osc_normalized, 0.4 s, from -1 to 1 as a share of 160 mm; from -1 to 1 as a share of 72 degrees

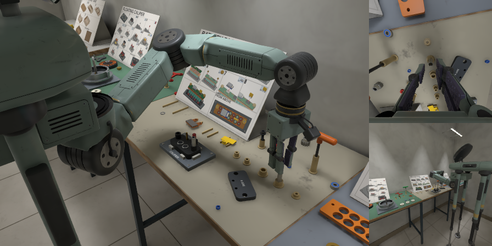R 621 -229 79, 0 0 -100, -98 18 0, 26. Base. Camera 87 -585 572, 48 71 -52, 81 -59 -5

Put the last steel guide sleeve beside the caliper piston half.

[0.007, 0.006, -0.149, 0.000, 0.000, 0.000, 0.56, 0.000, 0.000, 0.000]
